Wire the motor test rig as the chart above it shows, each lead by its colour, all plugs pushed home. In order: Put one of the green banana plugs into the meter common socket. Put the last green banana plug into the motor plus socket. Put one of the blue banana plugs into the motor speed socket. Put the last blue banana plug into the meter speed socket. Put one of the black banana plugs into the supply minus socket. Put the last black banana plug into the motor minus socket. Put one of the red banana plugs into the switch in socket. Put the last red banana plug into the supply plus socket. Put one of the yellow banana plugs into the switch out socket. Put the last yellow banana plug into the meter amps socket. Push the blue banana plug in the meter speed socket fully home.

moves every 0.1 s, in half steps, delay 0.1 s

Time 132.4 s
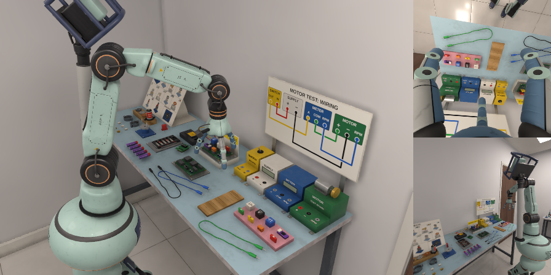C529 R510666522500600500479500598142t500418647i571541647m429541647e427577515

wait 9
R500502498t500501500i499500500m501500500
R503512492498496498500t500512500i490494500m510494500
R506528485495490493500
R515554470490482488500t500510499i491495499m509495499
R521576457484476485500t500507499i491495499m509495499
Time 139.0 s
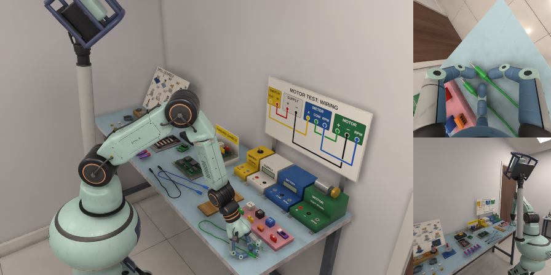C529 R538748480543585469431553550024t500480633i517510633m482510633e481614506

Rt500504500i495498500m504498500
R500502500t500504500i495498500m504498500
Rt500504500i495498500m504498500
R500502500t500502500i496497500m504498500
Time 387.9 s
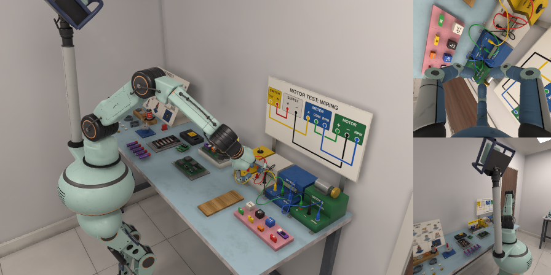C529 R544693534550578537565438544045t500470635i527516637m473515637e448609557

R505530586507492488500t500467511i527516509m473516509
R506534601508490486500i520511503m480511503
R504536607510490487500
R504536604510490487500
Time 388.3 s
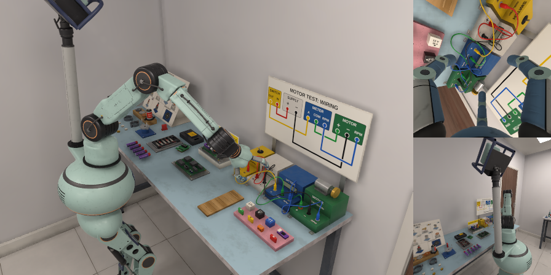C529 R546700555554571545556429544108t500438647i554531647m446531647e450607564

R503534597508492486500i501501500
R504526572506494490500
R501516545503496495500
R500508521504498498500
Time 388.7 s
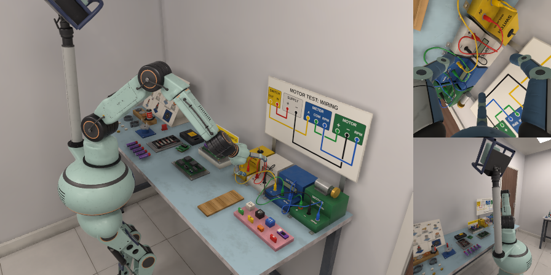C529 R547706571557565551548424543110t500437646i555532647m445531647e452608569

hold
hold
hold
B500499500
B500494500
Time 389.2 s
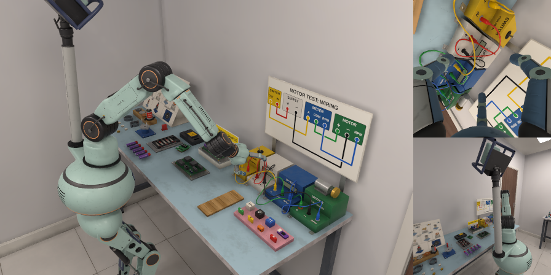C529 R546706572557564552548423542110t500437646i555532647m445531647e453608569

B500488500
B500481500
B500476500
B499472501
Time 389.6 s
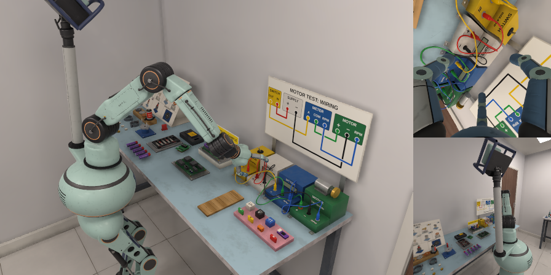C529 R550706567557564552548423542110t500437646i555532647m445531647e457608563

B499468501
B499466501
B500465500
B500465500
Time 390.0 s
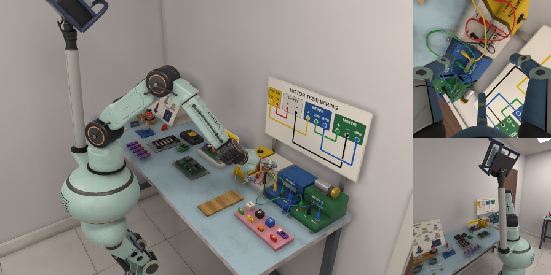C529 R557706555557564552548423542110t500437646i555532647m445531647e464608551

B500466500
B499468501
B499472501
B500477500
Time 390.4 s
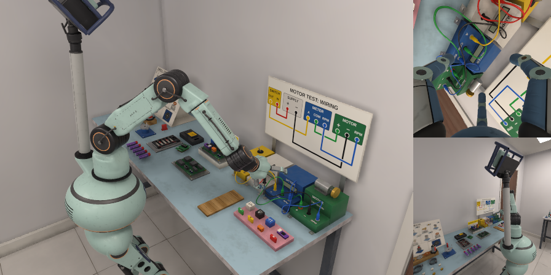C529 R565706543557564552548423542110t500437646i555532647m445531647e472608540

B500483500
B500489500
hold
hold
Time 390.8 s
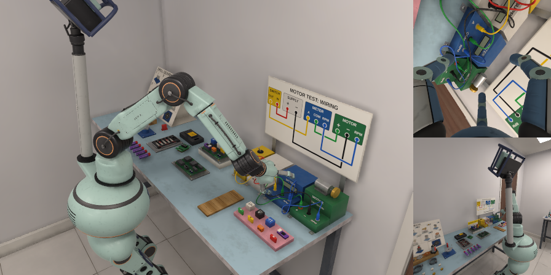C529 R569706538557564552548423542110t500437646i555532647m445531647e475608535

hold
hold
hold
R505508503
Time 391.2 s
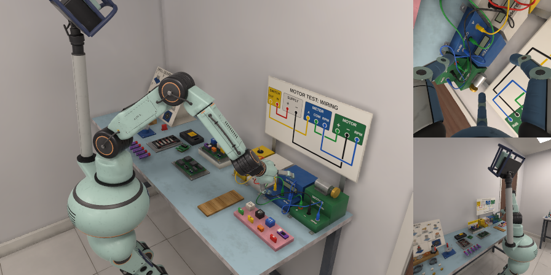C529 R569706538557564552548423542110t500437646i555532647m445531647e475608536

R511516509
R521530515
R528540519
R533546522
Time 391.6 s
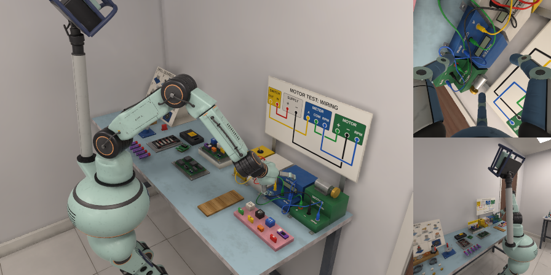C529 R572711540557564552548423543110t500437646i555532647m445531647e479613536

R532544521
R523534516497500501500
R514520511
R506510506
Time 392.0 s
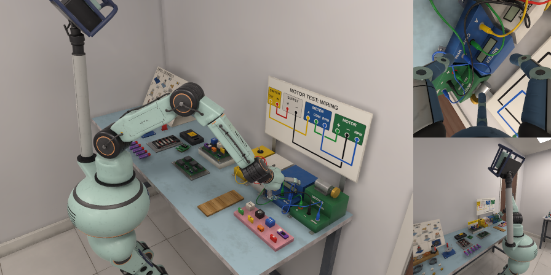C529 R578719545556565552548424543110t500437646i555532647m445531647e484619537

hold
hold
R500500500
R503502502
R507504504
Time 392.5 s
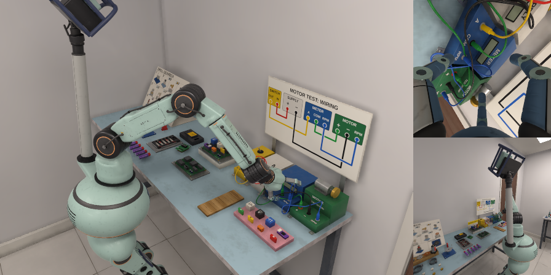C529 R579720545557565551548424543110t500437646i555532647m445531647e484620537

R509504505
R509506505
R508506507
R509504508
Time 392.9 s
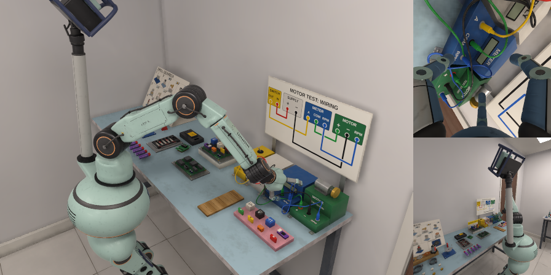C529 R580721546556565551548424543110t500437646i555532647m445531647e485622538

R509504508501500498500
R509506505
R509504505
R509504505
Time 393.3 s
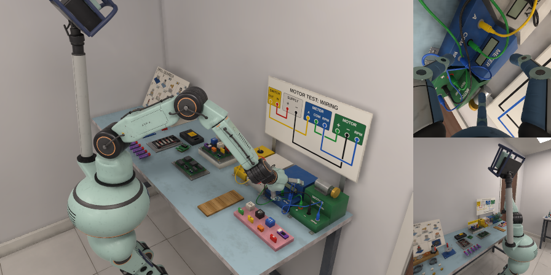C529 R582722547557564552547423543110t500437646i555532647m445531647e486623538

R508506507
R508506507
R509504505
R509504505
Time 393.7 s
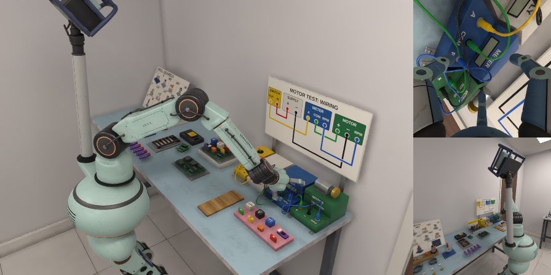C529 R584723549557564552547423543110t500437646i555532647m445531647e488625539

R509504505
R506506506
R504506505
R505506503
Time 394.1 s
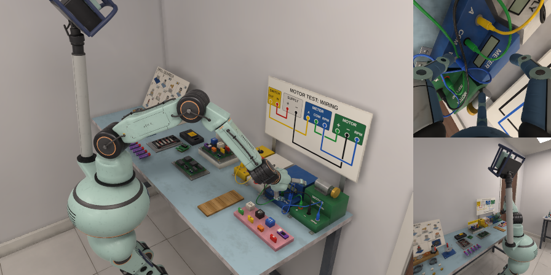C529 R586724550557564552547423543110t500437646i555532647m445531647e488626539

R505506503
R505506503
R505504503
R503504502
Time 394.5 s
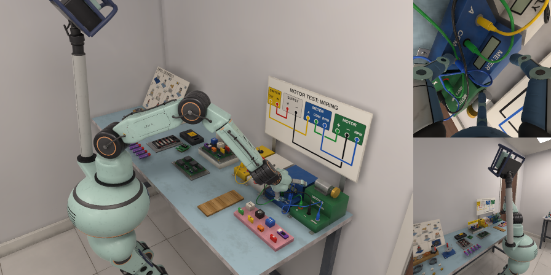C529 R587725551557564552547423543110t500437646i555532647m445531647e489628540

R502506501
R500506500
R500506500
R500500500t500498500
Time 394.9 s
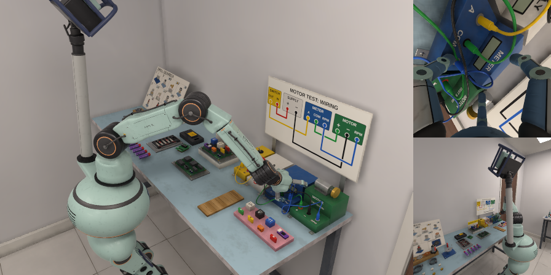C529 R587726551557564552547423543109t500438646i555532647m445531647e489628540

hold
Rt500497500
R500500500
hold
Rt500497500
R501500503
R503500506
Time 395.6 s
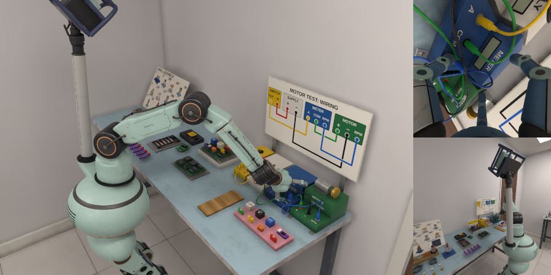C529 R587726551557564552547423543110t500437647i555532647m445531647e489628540

R506502513
R511502521
R515500523
R516498521
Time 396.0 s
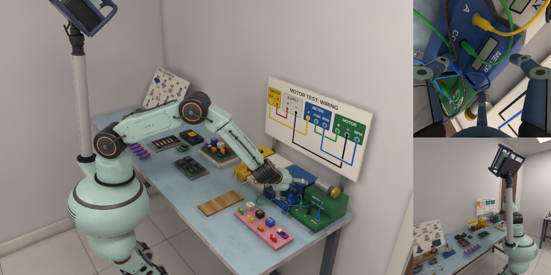C529 R589726554557564551548423543111t500436647i555532647m445531647e490629542

R507490509
R487478490
R470470473t500501500
R462468466500500500500t500502500
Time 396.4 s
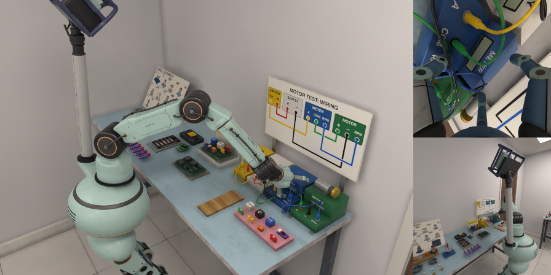C529 R588722554557564551547423543112t500434647i555532647m445531647e488625541

R466472471
R476482479
R487490487
R494496494
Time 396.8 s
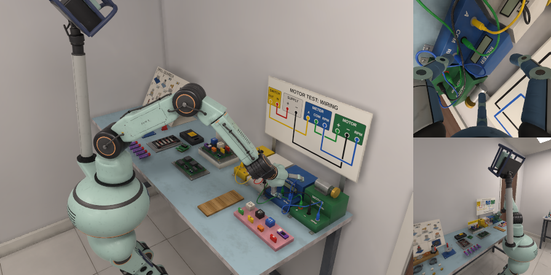C529 R581718548557564551548423543111t500436647i555532647m445531647e484619539

hold
R500500500
hold
hold
R505508503
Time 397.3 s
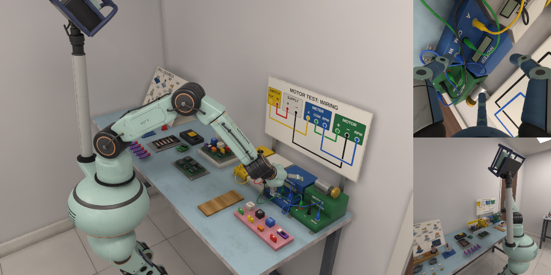C529 R581717548557564551548423543111t500436647i555532647m445531647e484619539

R510516506
R520530514
R525540520
R528534523
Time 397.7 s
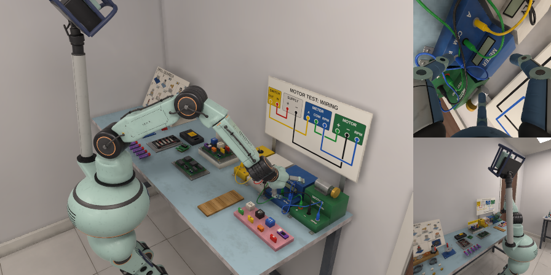C529 R585723550557564552548423543111t500436647i555532647m445531647e488625540

R525522524
R523510520
R519502516
R517500515
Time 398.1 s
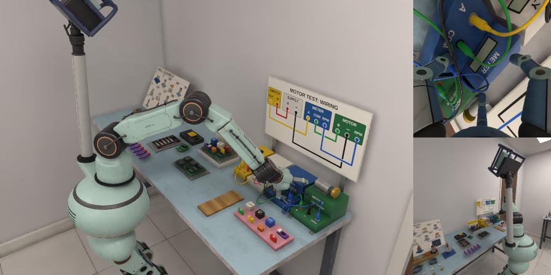C529 R590726555557564551548424543111t500436647i555532647m445531647e490629542

R516500512
R514500511
R513502510t500501500
R510500506
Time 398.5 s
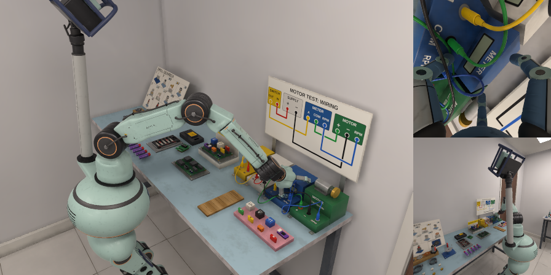C529 R593726557557565551548424543111t500437647i555532647m445531647e491631543

R507500504
hold
hold
R502500501
hold
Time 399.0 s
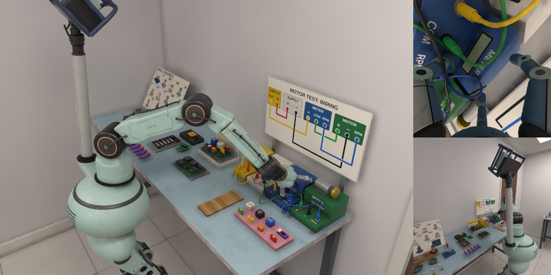C529 R594726558557564551548423543110t500437646i555532647m445531647e492632544

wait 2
R501500503
R501500505
R504500509
R504498509
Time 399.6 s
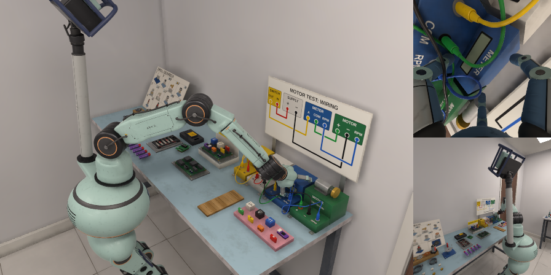C529 R594726558557564551548423543110t500437646i555532647m445531647e492632544

R497490501
R487480490t500500501
R477470480
R470466473
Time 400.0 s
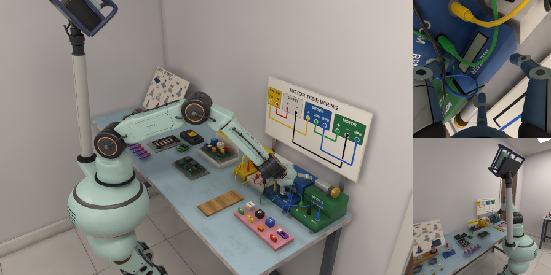C529 R592723558557564551548423543111t500436647i555532647m445531647e490628543

R464466470
R461468468t500500499
R460472469
R462476470
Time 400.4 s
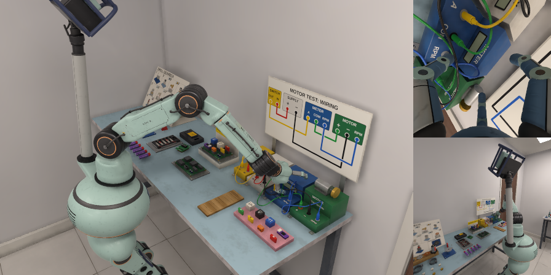C529 R585715551557564551547423543110t500437647i555532647m445531647e484619541

R473484479
R484490488
R492496493
hold
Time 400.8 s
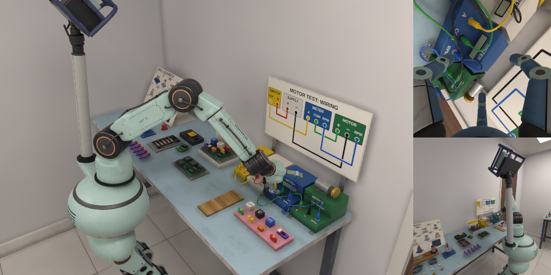C529 R579712547557564551548423543111t500437646i555532647m445531647e482615539

hold
R500500500
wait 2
R500502500t500512500i490494500m511494500
R498504499500502500500
R498508496t500510500i490494500m511494500
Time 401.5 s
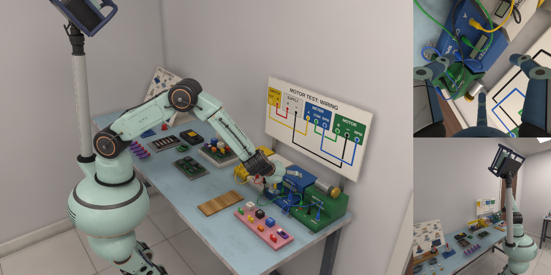C529 R579712547557564551548423543099t500443647i550529647m450528647e482615539

R496510495499502502500t500505500i490494499m511494498
R495514492499504502500t500503500i490494496m511494495
R495514492t500504500i490494492m511494491
R497514494499504502500t500510496i488493487m511493488
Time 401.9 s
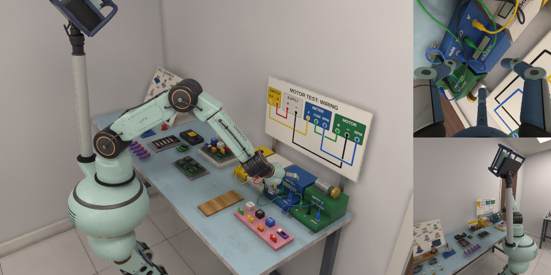C529 R578715546558565550549424542073t500450646i537521644m464521643e482616539

R497512494t500512492i490494490m510494491
R497512494499502502500t500511490i490495494m509495495
R495514492499504502500t500513490i491495498m508495498
R495514492i495497500m505497500
